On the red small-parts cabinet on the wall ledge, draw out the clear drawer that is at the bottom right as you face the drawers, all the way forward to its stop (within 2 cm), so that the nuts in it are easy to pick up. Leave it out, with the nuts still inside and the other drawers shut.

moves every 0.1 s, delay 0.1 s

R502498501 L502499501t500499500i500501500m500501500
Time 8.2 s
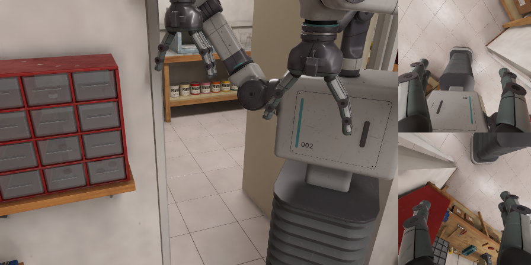C525 R490547444500600500590500457126t500425646i512574647m488574647e503515534 L552560393500600500410500543126t500575645i512426647m488426647e645518391

L490504502502501505500t500494500i500506500m500506500
L471511503504503511500t500488500i500512500m500512500
R502499500 L458516504506504516500t500489500i500511500m500511500
L456517504506505517500t500490500i500511500m500511500
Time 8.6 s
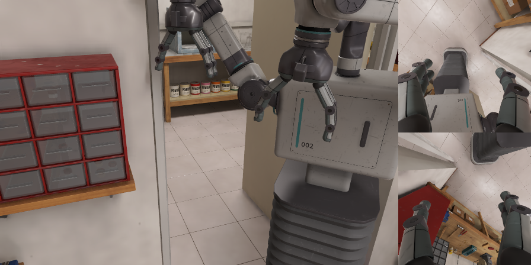C525 R491546444500600500590500457126t500425646i512574647m488574647e503515534 L544563394490599504411490545114t500566646i512435647m488435647e643521389

L457517504506505518500t500493500i500511500m500511500
L459516505506505518500t500495500i500511500m500511500e490521486
L461516505506505518500t500495500i500511500m500511500e490522487
L461516506506506518500t500494500i500511500m500511500e487526486
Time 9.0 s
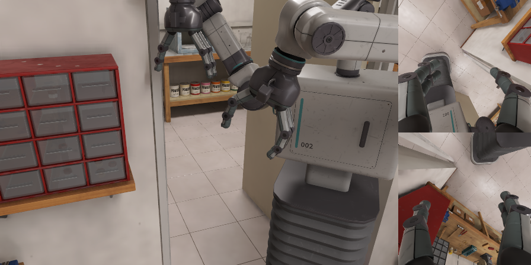C525 R490547444500600500590500457126t500425646i512574647m488574647e503515534 L522571395464592516422461549090t500557646i512450647m488450647e637531382

L461516506506506518500t500492500i500511500m500511500e488530485
L461516506506505519500t500491500i500511500m500511500e487530486
L461517506506504519500t500491500i500512500m500512500
L461517507505503519500t500491500i500512500m500512500
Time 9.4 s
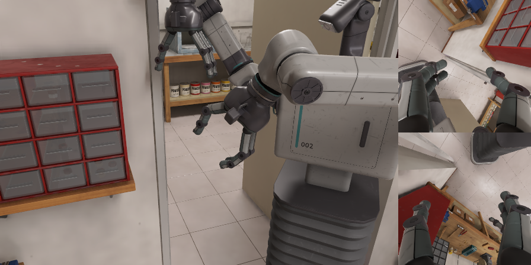C525 R490547444500600500590500457126t500425646i512574647m488574647e503515534 L506578398446580525437441551070t500548646i512461647m488461647e632541378

L462518507504503519500t500492500i500512500m500512500
L462518509503502520500t500491500i500513500m500513500
L463518510503500519500t500489500i500513500m500513500
L463518512503499519500t500488500i500506500m500506500
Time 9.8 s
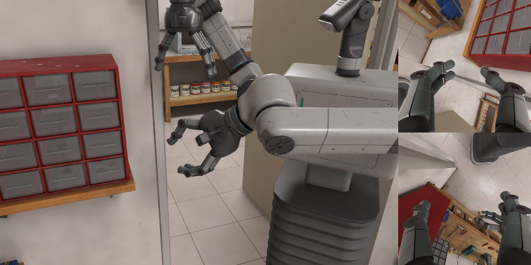C525 R490547444500600500590500457126t500425646i512574647m488574647e503515534 L488585401427561532458424549045t500538646i512476647m488476647e626556374

L464518512502498519500t500487499i500505499m500505499
L465519514501497519500t500487499
L466520516500494519500t500496499i500505499m500505499
L467519516500492519500t500488495i500512496m500512496
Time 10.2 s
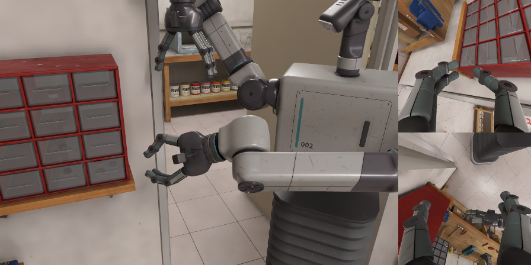C525 R490547444500600500590500457126t500425646i512574647m488574647e503515534 L472593406413539530478414546023t500522645i512482646m488482646e617573375

L470518518499491518500t500496500i500500501m500500501
L473517517499489516500t500492498i500503499m500503499
L482512514499491512500t500487496i500508497m500508497
L493505507t500502501i500498500m500498500
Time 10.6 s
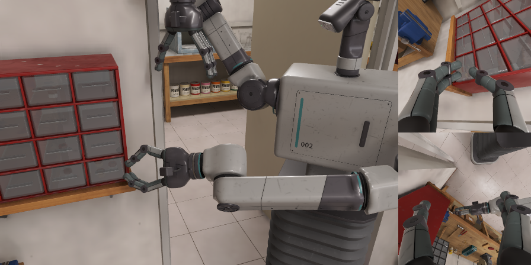C525 R490547444500600500590500457126t500425646i512574647m488574647e503515534 L458601412403517518493411545010t500515643i512488645m488488645e609586381

Lt500506503i500494502m500494502
hold
hold
hold
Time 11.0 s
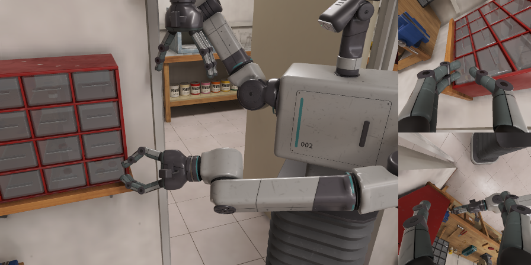C525 R491547444500600500590500457126t500425646i512574647m488574647e503515534 L458602413402514516494411545016t500518645i512484646m488484646e607587383

hold
L503497503
L503496502
hold
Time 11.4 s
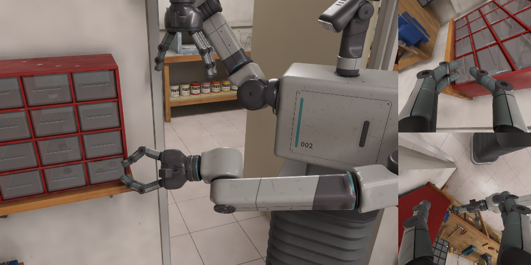C525 R490547444500600500590500457126t500425646i512574647m488574647e503515534 L458601413402514516494411546017t500518645i512484646m488484646e607586383

hold
hold
L492502506t500499500i500501500m500501500
L483506511t500498500
L481507512t500493498i500505499m500505499
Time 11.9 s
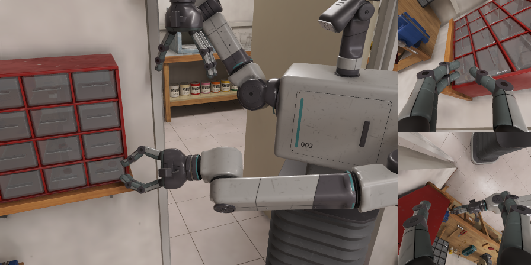C525 R491547444500600500590500457126t500425646i512574647m488574647e503515534 L456602414402514516494411545017t500518645i512484646m488484646e605588384

L485503508500500501500t500498500i500501500m500501500
L491500506t500501500
L495499503t500503501
L499497502
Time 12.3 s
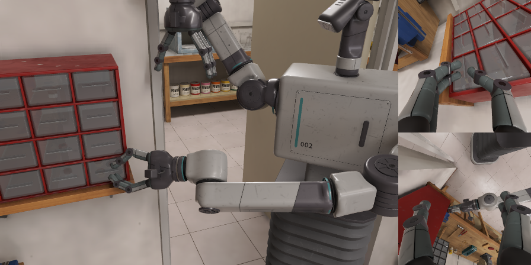C525 R490547444500600500590500457126t500425646i512574647m488574647e503515534 L449604417402514516495411545011t500514645i512486646m488486646e599596392

hold
hold
Lt500498500i500502500m500502500
Lt500496500i500504500m500504500
Lt500496500i500504500m500504500
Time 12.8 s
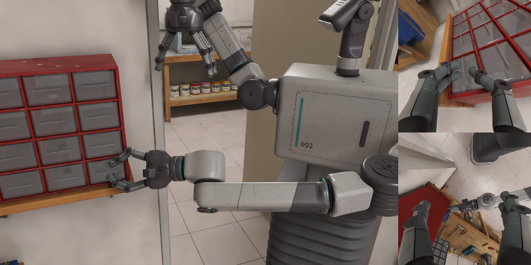C525 R490547444500600500590500457126t500425646i512574647m488574647e503515534 L448604417402514516495411545013t500516645i512486646m488486646e599597393

Lt500496500i500504500m500504500
Lt500496500i500504500m500504500
Lt500496500i500504500m500504500
Lt500496500i500505500m500505500
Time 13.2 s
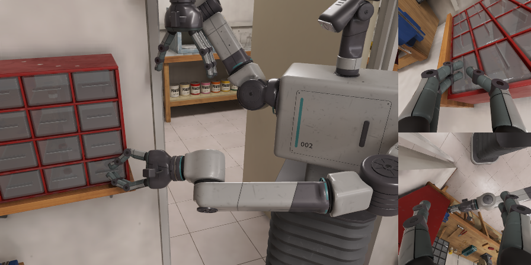C525 R490547444500600500590500457126t500425646i512574647m488574647e503515534 L448604418402514516495411545002t500510645i512491646m488491646e599597393

Li500502500m500502500
Lt500494497i500505498m500505498
Lt500485492i500511494m500512494
Lt500477486i500517491m500519490
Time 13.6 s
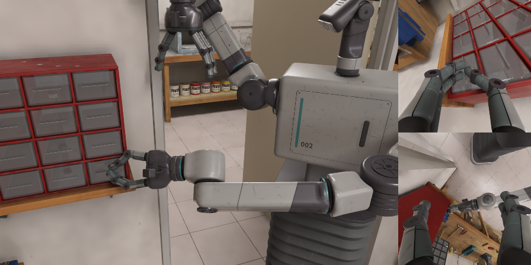C525 R490547444500600500590500457126t500425646i512574647m488574647e503515534 L448604418402514516495411545000t500507645i512495646m488493647e599597393

Lt500478486i500515491m500519489
Lt500478486i500515492m500520489
L504499498t500477485i500515491m500521488
L505499495m500522488
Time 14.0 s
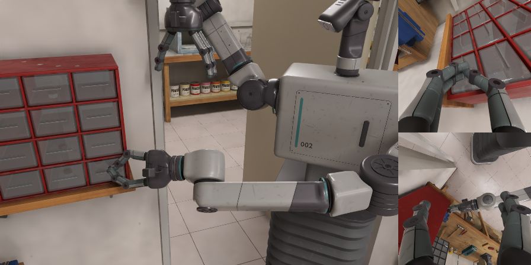C525 R490547444500600500590500457126t500425646i512574647m488574647e503514534 L448604418402513516495411545000t500504644i512500643m488494646e599597393

L506498490t500476485
L509498483
L512499473
L515499467
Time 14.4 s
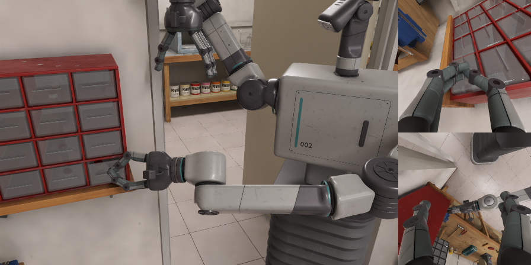C525 R490547444500600500590500457126t500425646i512574647m488574647e503514534 L449604414402514516495411545000t500504644i512500643m488494646e600599392

L516499463
L516499463i500515492
L514499467
L513499471
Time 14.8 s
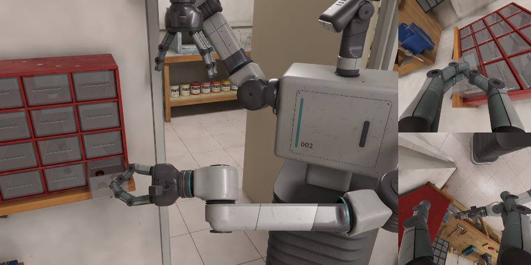C525 R490547444500600500590500457126t500425646i512574647m488574647e503515534 L455604397402514516495411545000t500504644i512501643m488494646e607606387

L510499479m500523487
L508499485i500515491
L506499490
L505499493
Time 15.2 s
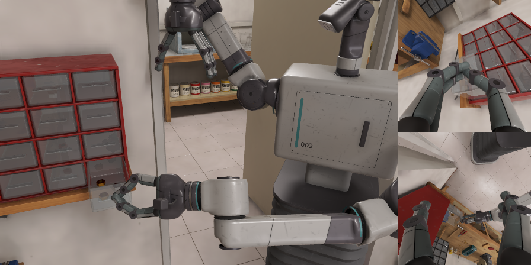C525 R490547444500600500590500457126t500425646i512574647m488574647e503515534 L458604389402513516495411546000t500504644i512501643m488494646e609607386

hold
hold
hold
hold
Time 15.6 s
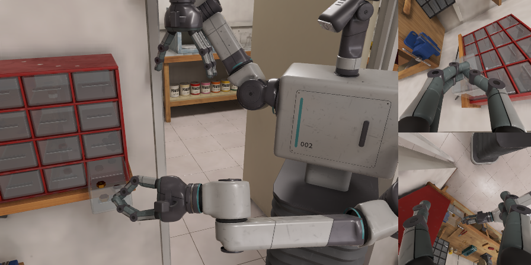C525 R490547445500600500590500457126t500425646i512574647m488574647e503515534 L458604388402514516495411546000t500504644i512501643m488494646e609608386

L502498500500500500500
hold
hold
hold
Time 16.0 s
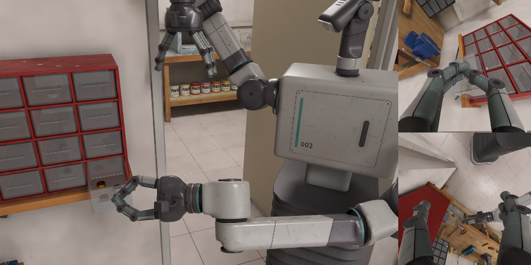C525 R491547444500600500590500457126t500425646i512574647m488574647e503514534 L458604388402514516495411546000t500504644i512501643m488494646e609608386

Lt500485492i500509495m500514493
Lt500497499i500502499m500503499
Lt500501500i500499500m500499500
Lt500502500i500498500m500499500
L502498500t500502499i500498499m500498499
Lt500502499i500497499m500498499
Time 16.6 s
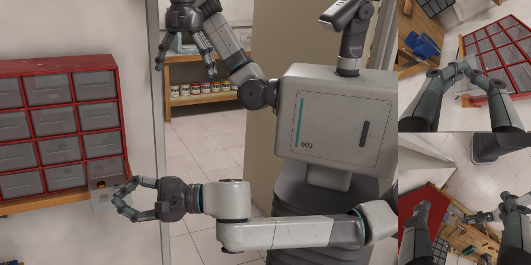C525 R491547444500600500590500457126t500425646i512574647m488574647e503515534 L459604388402514516495411546000t500507645i512499644m488492646e609608386

Lt500507500i500490501m500493500
Lt500507501i500490502
Li500491503
Lt500503501i500494502
